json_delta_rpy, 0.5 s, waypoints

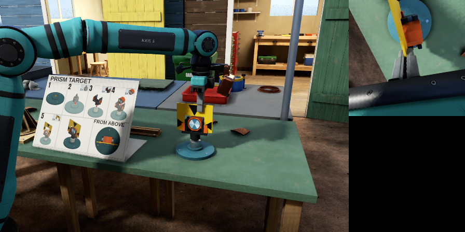R 457 -594 180, 0 0 -100, 100 -10 0, 3. Base. Camera -471 -686 484, 92 19 -34, 19 -98 -1

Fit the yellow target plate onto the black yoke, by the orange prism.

{"arm": {"position": {"x": 0.2, "y": -0.3, "z": -2.1}, "rotation": {"roll": -0.2, "pitch": -0.2, "yaw": 0.0}, "grip": 0.36}, "base": {"forward": 0.0, "left": 0.2, "turn_left": 0.0}}
